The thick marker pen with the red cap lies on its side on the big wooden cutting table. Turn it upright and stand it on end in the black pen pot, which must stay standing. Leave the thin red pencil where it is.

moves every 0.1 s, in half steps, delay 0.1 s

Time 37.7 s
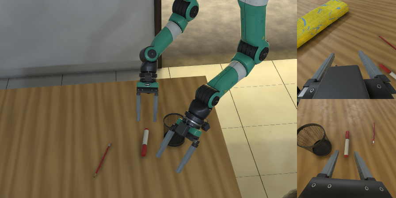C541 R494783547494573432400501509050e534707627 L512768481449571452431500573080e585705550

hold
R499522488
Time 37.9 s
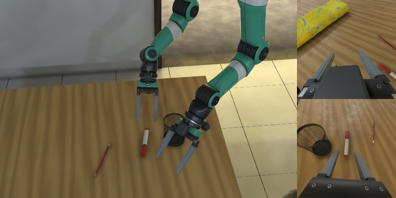C541 R494783548494573432400500509050e534707628 L512768481449571452431500573080e585705550

R498544476500498502500
R497556466
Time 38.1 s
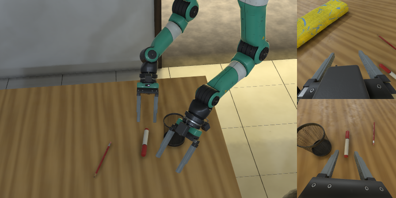C541 R494785547494573432400500509050e534707627 L512768481449571452431500573080e585705550

R495554468500498502488
R498542478
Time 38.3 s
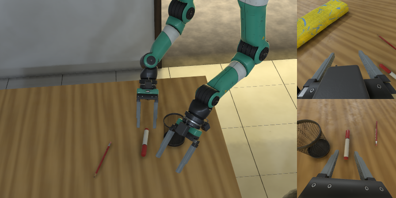C541 R494790544494573432400500508050e530707623 L512768480449571452431500573080e585705550

R497532486
R499518492
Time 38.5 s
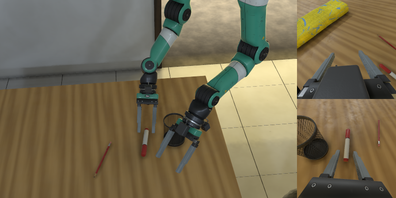C541 R494793542494573432400500508038e526705618 L512768480449571452431500573080e585705550

hold
hold
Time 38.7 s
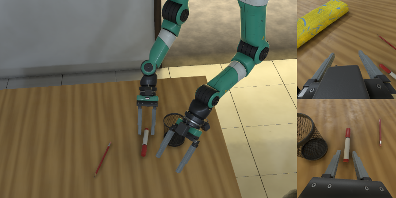C541 R493795541494573432400499508038e524704615 L512768481449571452431500573080e585705550

R500500500502502500462
hold
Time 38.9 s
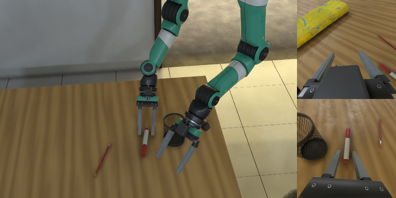C541 R493795541494573432400499508031e523704614 L512768481449571452431500573080e585705550

hold
R500500500500500500500
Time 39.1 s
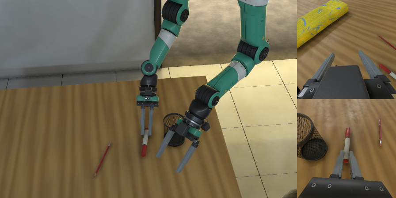C541 R493795541494573432400499509016e524704615 L512768481449571452431500573080e585705550

hold
hold
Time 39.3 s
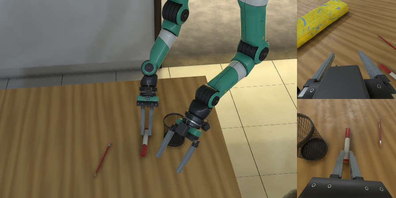C541 R493795541494573432400499509016e524704615 L512768481449571452431500573080e585705550

hold
R500490498
R502474498498498500500
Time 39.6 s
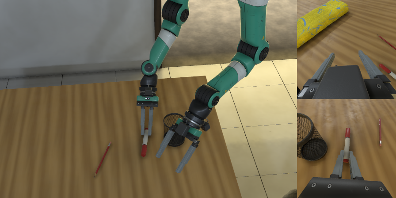C541 R493795541494573432400499508016e524704615 L512768481449571452431500573080e585705550

R503448492494496505500
R505422486491490511500
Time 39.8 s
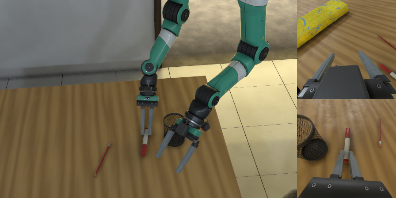C541 R493793541494573432400499508016e525705616 L512768481449571452431500573080e585705550

R512396475486476527500
R521380464484462546500
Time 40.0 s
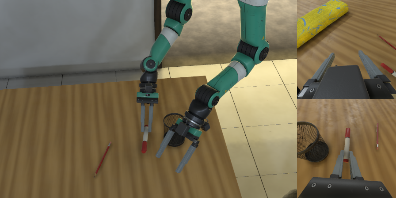C541 R494788540494572431400497506016e528706620 L512768481449571452431500573080e585705550

R532372459482448566500
R539370460483440580500
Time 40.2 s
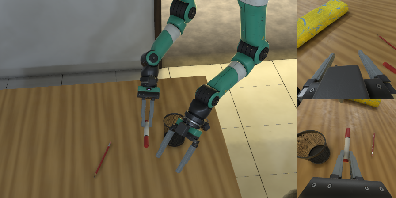C541 R495779537493569428401487498016e532707624 L511768481449571452431500573080e585705550

R543380468488432593500
R546394478495430601500
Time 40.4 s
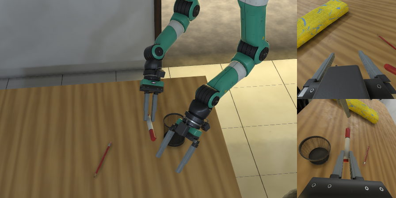C541 R498768534490563423408466483016e536707629 L512768481449571452431500573080e585705550

R549414490503428606500
R550430500510428610500
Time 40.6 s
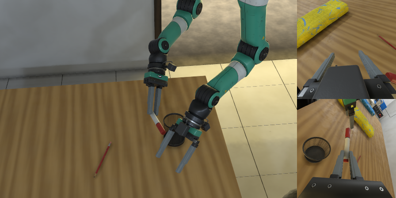C541 R501759532489559420425442468016e538707632 L512768481449571452431500573080e585705550

R549444508516428609500
R545456514520428609500
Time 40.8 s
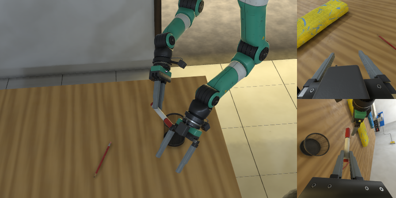C541 R505753532487557419455424453016e540707636 L512768481449571452431500573080e585705550

R544464518524430608500
R542470522524430608500
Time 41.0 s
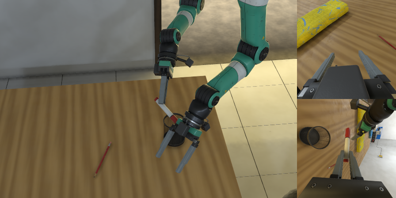C541 R509749533485557419491418443016e541707639 L512768481449571452431500573080e585705550

R540474525526430608500
R539478527525428606500
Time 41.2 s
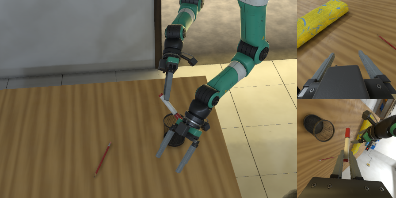C541 R513746535483558420528425439016e541707642 L512768481449571452431500573080e585705550

R535480527525428606500
R532482525523430602500
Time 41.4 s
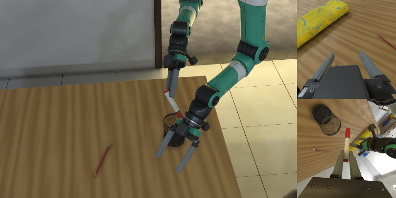C541 R516744537481559421560444444016e541706645 L512768481449571452431500573080e585705550

R526486522520442589500
R517488515514456567500
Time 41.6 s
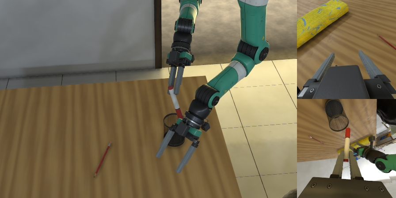C541 R519742539480559422584469455016e540706648 L512768481449571452431500573080e585705550

R509494509508474541500
R504496504
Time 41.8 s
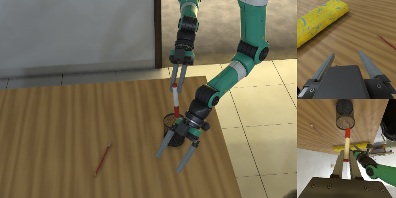C541 R521741541478558421594492468016e539705650 L512768481449571452431500573080e585705550

hold
hold
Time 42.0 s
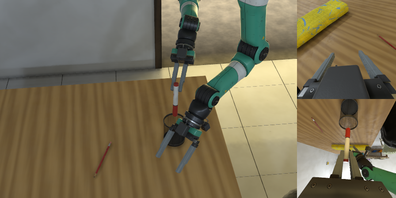C541 R521741541478557421596500473016e539705651 L512768481449571452431500573080e585705550

hold
R498520498504500498500
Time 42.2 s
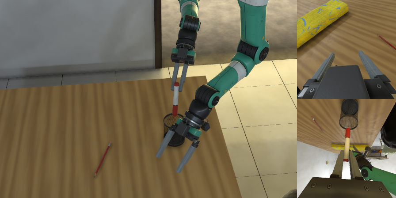C541 R521741541478557421596500473016e539705651 L512768481449571452431500573080e585705550

R497544494508498497500
R497576488514498495500
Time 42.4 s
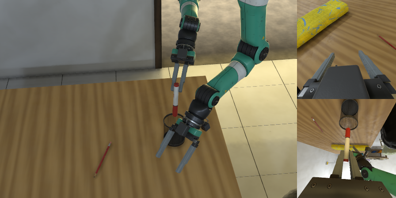C541 R521742541478558422596500473016e539705651 L512768481449571452431500573080e585705550

R497598484516500495500
R497606484518500494500
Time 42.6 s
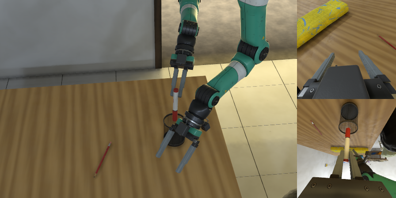C541 R521749540479561423596500474016e539705648 L512768481449571452431500573080e585705550

R495600486516500497500
R497580492512500497500
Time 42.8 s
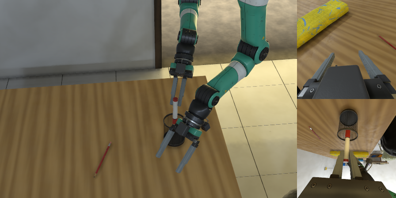C541 R520758538480565426596500473016e539706645 L512768481449571452431500573080e585705550

R500562496508500497500
R500542500
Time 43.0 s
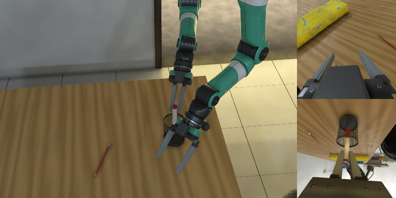C541 R520765538480567429596500473016e539707641 L512768480449571452431500573080e585705550

R500528500
R500518500
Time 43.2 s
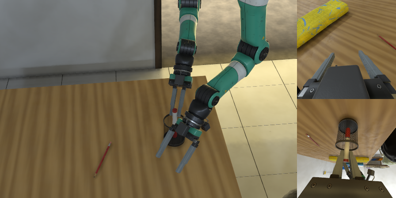C541 R520768538481568429596500473016e539707639 L512768481449571452431500573080e585705550

hold
R500504500
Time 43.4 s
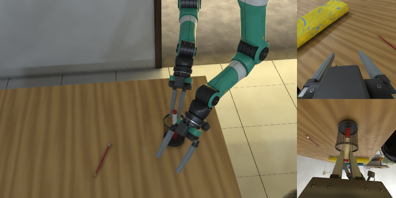C541 R520769538481568429596500473016e539707639 L512768481449571452431500573080e585705550

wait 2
R500500500500500500526
hold
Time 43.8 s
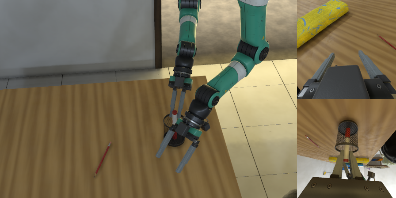C541 R520770538481568429596500473016e539707638 L512768481449571452431500573080e585705550

hold
hold
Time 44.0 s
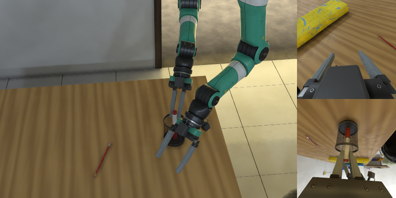C541 R520770538481568429596500473021e539707638 L512768481449571452431500573080e585705550

hold
hold
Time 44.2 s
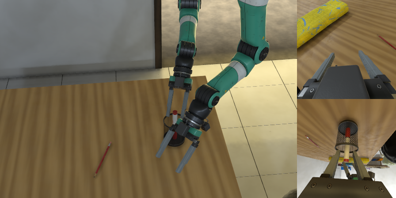C541 R520770538481568429596500473042e539707638 L512768481449571452431500573080e585705550

R503494510
R506484526
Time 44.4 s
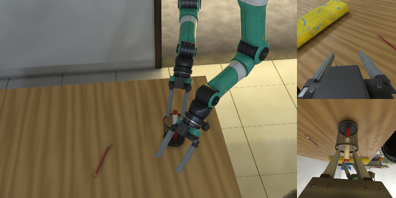C541 R520770537481568429596500473042e539707638 L512768481449571452431500573080e585705550

R512468549
R518450569
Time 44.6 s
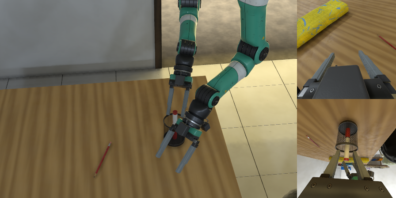C541 R521768540481568430596500473042e539707640 L512768480449571452431500573080e585705550

R521432582
R524420586
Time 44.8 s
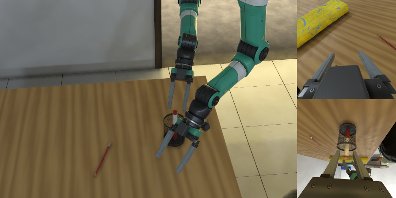C541 R522764546481568430596500474042e539706646 L512768481449571452432500573080e585705550

R521422578
R515434559
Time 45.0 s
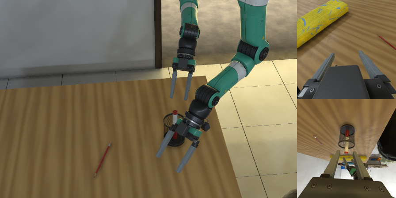C541 R524757553481568430596500474042e539704654 L512768481449571452432500573080e585705550

R509454537
hold
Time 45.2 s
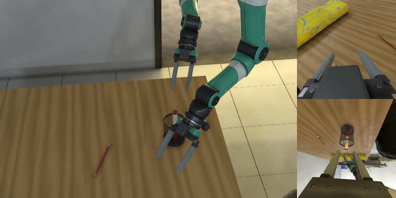C541 R526752558481568430596500473042e538701661 L512768481449571452432500573080e585705550

hold
hold
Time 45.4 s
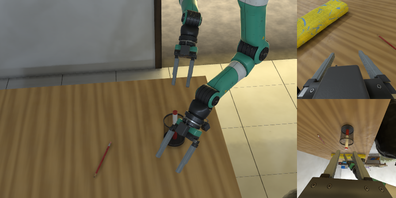C541 R526750559481568430596500473042e537700663 L512768481449571452431500573080e585705550

R500498500
hold
hold
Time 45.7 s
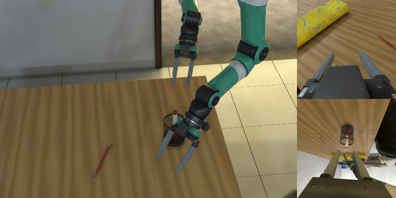C541 R526750559481568429596500473042e537700663 L512768481449571452431500573080e585705550

hold
hold
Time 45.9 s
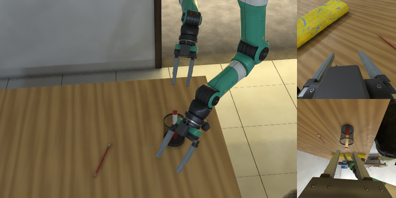C541 R526750559481568429596500473042e537700663 L512768481449571452431500573080e585705550

hold
hold
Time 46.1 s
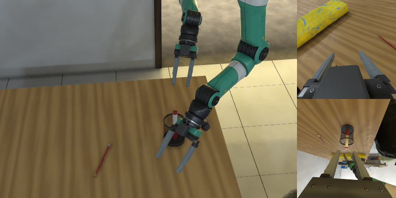C541 R526750559481568429596500473042e537700663 L512768481449571452431500573080e585705550

hold
hold
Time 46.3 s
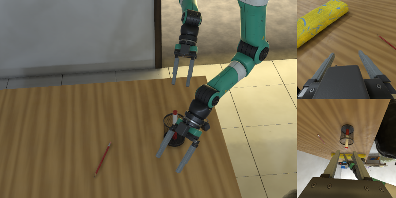C541 R526750559481568429596500473042e537700663 L512768481449571452431500573080e585705550

hold
hold
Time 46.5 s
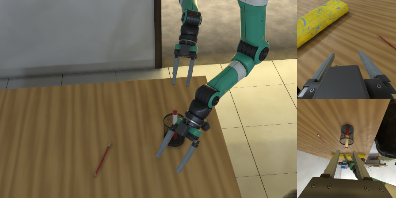C541 R526750559481568429596500473042e537700663 L512768481449571452431500573080e585705550

done
